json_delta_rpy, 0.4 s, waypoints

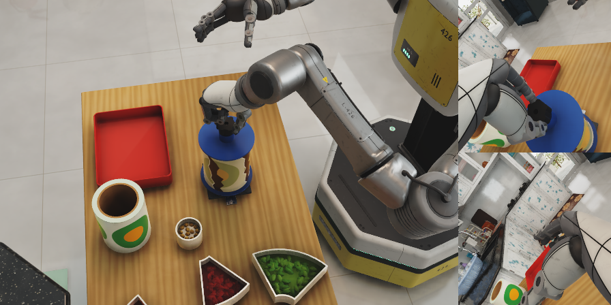R 575 -184 944, 75 65 -12, 63 -76 -13, 104, tips 9 -10 133, 25 112 135, 7 113 135, -11 113 131. L 665 22 905, 0 0 -100, -57 82 1, 14, tips 15 -28 134, 18 -71 135, 7 -47 73, -11 -44 65. Base. Camera 982 701 1805, -26 -54 -80, -90 43 0

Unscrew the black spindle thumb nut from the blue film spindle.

{"right": {"position": {"x": 0.0, "y": -0.2, "z": -0.1}}, "left": {"position": {"x": -0.9, "y": -0.7, "z": 0.1}, "rotation": {"roll": -0.2, "pitch": -0.3, "yaw": 14.8}, "grip": 0.00, "thumb": {"thumb_x": 3.6, "thumb_y": -34.8, "thumb_z": -13.1}, "index": {"index_x": 4.4, "index_y": 30.7, "index_z": -13.3}, "middle": {"middle_x": 0.0, "middle_y": -0.5, "middle_z": -4.0}, "ring": {"ring_x": 0.0, "ring_y": -1.1, "ring_z": -3.0}}, "base": {"forward": 0.1, "left": -0.1, "turn_left": 0.0}}
